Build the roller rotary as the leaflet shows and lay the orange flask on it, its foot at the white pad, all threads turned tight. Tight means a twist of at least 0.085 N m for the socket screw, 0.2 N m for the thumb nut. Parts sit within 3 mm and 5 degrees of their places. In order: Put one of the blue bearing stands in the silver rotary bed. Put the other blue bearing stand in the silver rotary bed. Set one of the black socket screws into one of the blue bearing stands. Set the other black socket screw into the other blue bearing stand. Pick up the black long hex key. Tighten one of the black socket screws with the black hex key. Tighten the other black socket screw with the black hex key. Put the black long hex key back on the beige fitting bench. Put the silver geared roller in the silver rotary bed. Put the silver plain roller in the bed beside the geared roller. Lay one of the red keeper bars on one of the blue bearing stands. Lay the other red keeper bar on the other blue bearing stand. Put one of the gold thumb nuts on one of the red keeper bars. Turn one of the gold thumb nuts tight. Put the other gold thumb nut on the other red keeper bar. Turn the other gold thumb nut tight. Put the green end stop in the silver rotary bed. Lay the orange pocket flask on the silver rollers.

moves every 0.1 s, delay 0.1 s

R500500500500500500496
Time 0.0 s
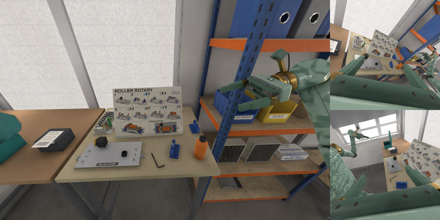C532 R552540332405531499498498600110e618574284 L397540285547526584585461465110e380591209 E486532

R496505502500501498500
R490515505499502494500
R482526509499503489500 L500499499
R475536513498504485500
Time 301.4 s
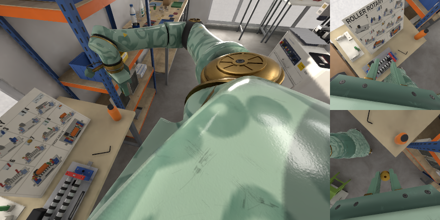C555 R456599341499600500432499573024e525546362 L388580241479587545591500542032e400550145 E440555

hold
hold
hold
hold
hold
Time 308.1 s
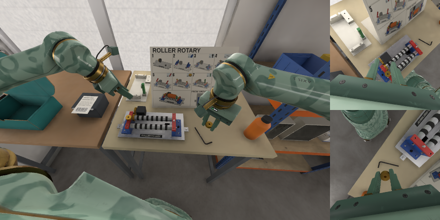C549 R538593309500600498422501562024e601539272 L466580338541587528557499418032e378544292 E520549

R455494522500466501500
R458497520500468501500
R464501518501472501500
R478508512501483500500
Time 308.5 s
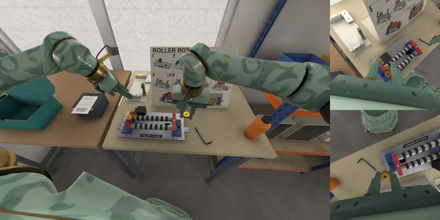C549 R517591320500600498400500509024e577534283 L466580338541587528557499418032e379544292 E520549

R491514505501493500500
R498513501500498501500 L500499499
R500507500
R500503500500500500500
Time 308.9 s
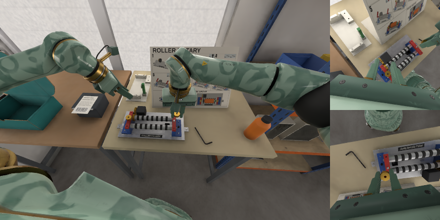C549 R512596322500600499400500498024e573536284 L466580338541587528557499418032e378544292 E520549

hold
hold
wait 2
R499500499
R497501498501499500500
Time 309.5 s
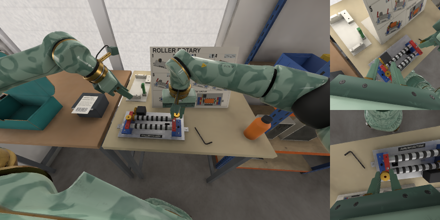C549 R512597322500600499400500498024e573536284 L466580338541587528557499418032e378543292 E520549

R496502497
R496502497500499501500
R496503498500499501500
R497504499
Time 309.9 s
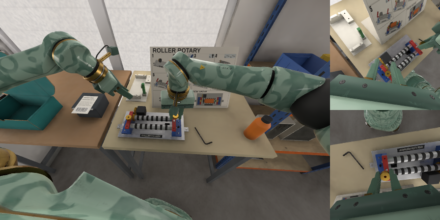C549 R511598321499600499400499497024e573537284 L466580338541587528557499418032e378543292 E520549

R499505499
R500505499
R501505500
R501505500
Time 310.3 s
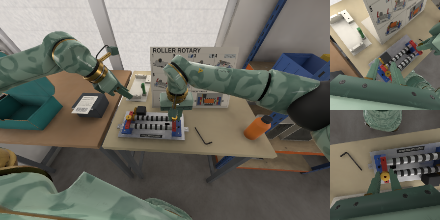C549 R510600321499600499400499496024e573538284 L466580338541587528557499418032e378543292 E520549

R500505499
R500505499
R500505500
R500505500
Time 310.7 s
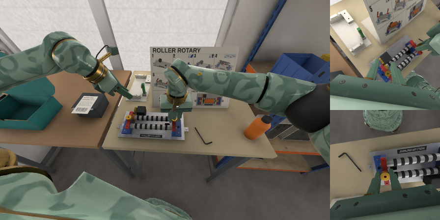C549 R510603321499600499400499496024e572540284 L466580338541587528557499418032e378543292 E520549

R500499500
hold
hold
hold
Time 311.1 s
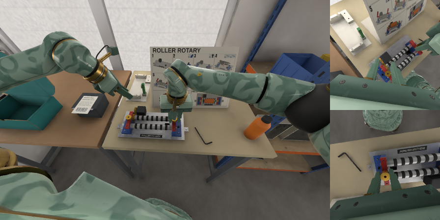C549 R510603321499600499400499496024e573540284 L466580338541587528557499418032e378543291 E520549

hold
hold
R500502500
R499503499
R500503500
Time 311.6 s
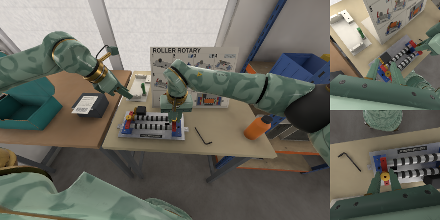C549 R510603321499600499400499496024e572540284 L466580338541587528557499418032e378543292 E520549

hold
hold
R501503500
hold
R501503499
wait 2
R500503498
hold
R500503499
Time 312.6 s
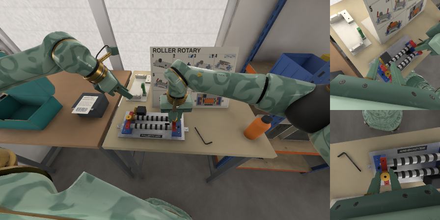C549 R510603321499600500400499496024e573540284 L466580338541587528557499418032e378543292 E520549

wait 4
R499503499
hold
R499503500
hold
R500503501
hold
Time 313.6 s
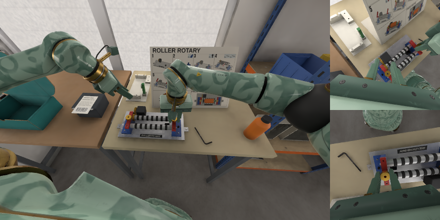C549 R510603321499600499400499496024e572540284 L466580338541587528557499418032e378543292 E520549

R501503501
hold
R502503500
hold
R502503499
R502503498
